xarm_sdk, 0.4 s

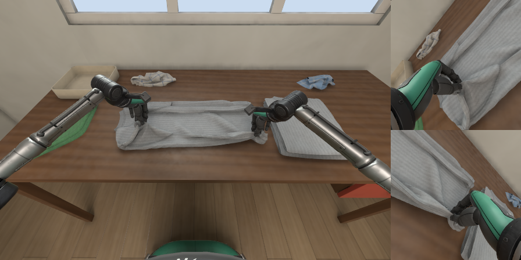R 527 -240 851, -13 -1 -99, 99 4 -13, 0, tips 14 38 126, 21 52 126, 4 52 126, -13 47 122, -28 49 110. L 568 214 874, -13 3 -99, -97 21 13, 0, tips 17 -40 126, 22 -55 126, 9 -55 127, -12 -47 122, -28 -49 109. Base. Head 0 45. Camera 114 0 1343, 65 0 -76, 0 -100 0
right.set_servo_cartesian([527.0, -240.3, 851.4, -172.4, 0.1, 92.4])
right.set_gripper_position(0)
right.move_thumb(14.5, 37.8, 125.6)
right.move_index(20.9, 51.9, 126.0)
right.move_middle(4.0, 52.4, 126.3)
right.move_ring(-12.5, 47.1, 121.9)
right.move_little(-28.1, 48.8, 109.6)
left.set_servo_cartesian([568.0, 214.3, 874.2, 172.5, 0.2, -102.1])
left.set_gripper_position(0)
left.move_thumb(17.3, -40.2, 125.8)
left.move_index(22.2, -54.7, 126.4)
left.move_middle(9.4, -54.6, 126.9)
left.move_ring(-12.2, -46.8, 122.1)
left.move_little(-27.9, -49.1, 109.0)
base.move(0.0, 0.0, 0.0)
head.move(0.0, 44.9)

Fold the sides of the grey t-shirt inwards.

right.set_servo_cartesian([537.0, -240.6, 839.8, -170.4, 0.1, 92.4])
right.move_thumb(18.4, 71.3, 109.8)
right.move_index(18.7, 33.6, 117.5)
right.move_middle(4.6, 43.2, 121.8)
right.move_ring(-12.5, 47.7, 121.8)
right.move_little(-28.0, 48.8, 109.6)
left.set_servo_cartesian([581.9, 211.7, 849.0, 170.5, 0.2, -102.1])
left.move_thumb(21.1, -86.6, 98.3)
left.move_index(19.1, -29.6, 112.9)
left.move_middle(4.6, -38.5, 118.1)
left.move_ring(-12.2, -46.6, 122.0)
left.move_little(-27.8, -49.1, 109.0)
